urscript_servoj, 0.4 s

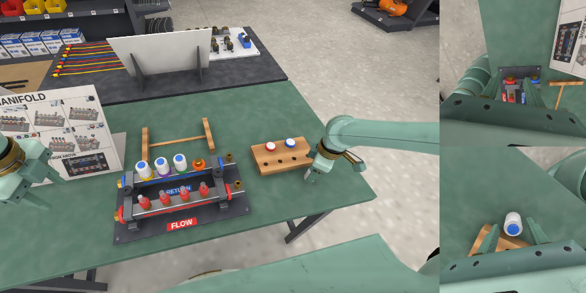R joints 59 69 -92 99 90 -70 11, 368 -404 42, 1 0 -100, -70 72 0, 57. L joints 43 58 -39 122 122 -136 -5, 371 301 223, 0 1 -100, 96 -27 0, 47. Torso joints 451. Base. Camera 106 -17 631, 59 -14 -79, -23 -97 0
servoj([1.0275, 1.2059, -1.5996, 1.7301, 1.5666, -1.2159, 0.1860]) # right
rq_move(122) # right
servoj([0.7442, 1.0136, -0.6892, 2.1331, 2.1349, -2.3694, -0.0826]) # left
rq_move(146) # left
set_torso([0.451])
set_base([0.000, 0.000, 0.0000])

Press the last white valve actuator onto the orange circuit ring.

servoj([1.0091, 1.1898, -1.6019, 1.7053, 1.5505, -1.1916, 0.1757]) # right
rq_move(215) # right
set_base([0.000, 0.000, 0.0001])
